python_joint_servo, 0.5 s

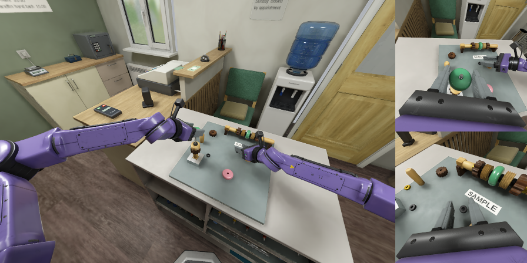R joints 85 64 77 113 27 35 48, 604 -191 65, 74 35 -58, 42 -91 -1, 36. L joints 104 50 84 121 49 54 33, 547 39 232, 64 -51 -58, -62 -78 0, 51. Torso joints 746. Base. Camera 133 5 607, 73 5 -68, 6 -100 0
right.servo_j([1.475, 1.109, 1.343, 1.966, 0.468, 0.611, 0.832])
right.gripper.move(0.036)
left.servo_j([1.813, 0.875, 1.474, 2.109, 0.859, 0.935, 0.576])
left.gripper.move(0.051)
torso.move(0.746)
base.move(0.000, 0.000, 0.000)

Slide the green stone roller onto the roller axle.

right.servo_j([1.475, 1.110, 1.343, 1.967, 0.467, 0.611, 0.833])
left.servo_j([1.692, 0.875, 1.407, 2.123, 0.658, 0.854, 0.704])
left.gripper.move(0.041)
